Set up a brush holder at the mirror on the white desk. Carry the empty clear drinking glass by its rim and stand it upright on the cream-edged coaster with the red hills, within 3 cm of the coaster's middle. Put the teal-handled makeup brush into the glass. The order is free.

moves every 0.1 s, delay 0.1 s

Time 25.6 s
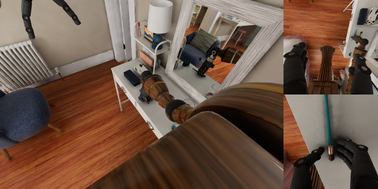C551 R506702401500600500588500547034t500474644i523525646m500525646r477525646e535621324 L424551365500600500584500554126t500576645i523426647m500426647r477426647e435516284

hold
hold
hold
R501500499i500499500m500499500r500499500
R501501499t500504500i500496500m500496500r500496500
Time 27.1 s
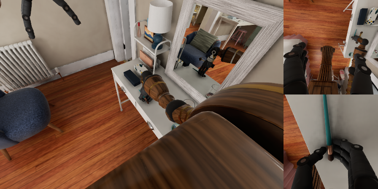C551 R506701401500600500588500547018t500479645i523515647m500515647r477515647e536621324 L424551365500600500584500554126t500576645i523426647m500426647r477426647e435516284

R500489500t500504498i500499499m500499499r500499499
R500484500t500512496i500496498m500497498r500496498
R500482500t500518493i500492497m500494497r500492497
R500483500t500517494i500492497m500492497
R500490500r500492497
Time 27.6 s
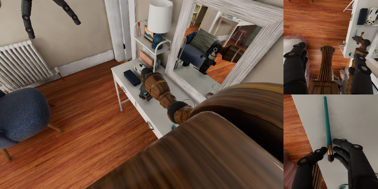C551 R506694401500600500588500547015t500481644i523514646m500514646r477514646e538622323 L424551365500600500584500554126t500576645i523426647m500426647r477426647e435516284

Ri500491497r500491497
Rt500514494
hold
R500498499500499500500
R506495498500496497500
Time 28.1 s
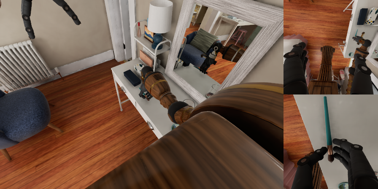C551 R506693401500600500588500547015t500482644i523514646m500514646r477514646e538622323 L424551365500600500584500554126t500576645i523426647m500426647r477426647e435516284

R514491497500491494500
R522486495501486491500
R528482494501483487500
R532480493501481485500
R534478492500479484500
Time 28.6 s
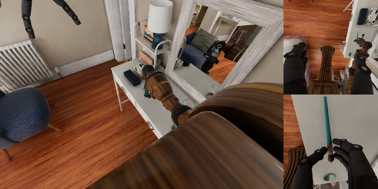C551 R517686399516599503574485566015t500482644i523514646m500514646r477514646e542625319 L424551365500600500584500554126t500576645i523426647m500426647r477426647e435516284

R535478491500479484500
R535478491500479483500
R536477491500479483500
R536477491500480483500
R536477490499480482500
